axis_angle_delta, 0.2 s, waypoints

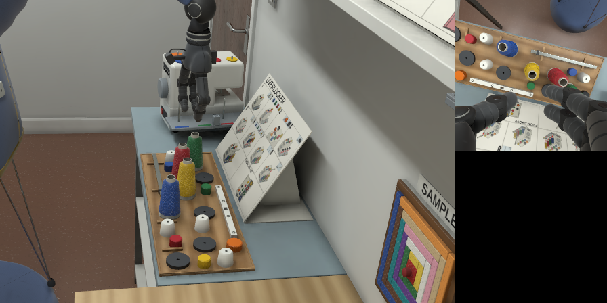R 702 -222 267, 0 0 -100, -32 95 0, 39, tips 0 -31 176, 15 30 178, -15 30 178. Base. Camera 667 -1741 905, 8 89 -45, 100 -5 8

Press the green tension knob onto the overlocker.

position: -0.1 -0.1 0.0; rotation: 0.82 -0.57 -0.04 0.1; gripper: 3.9; thumb: 0.0 0.0 0.0; index: 0.0 0.0 0.0; middle: 0.0 0.0 0.0
base: 1.2 4.0 -2.8
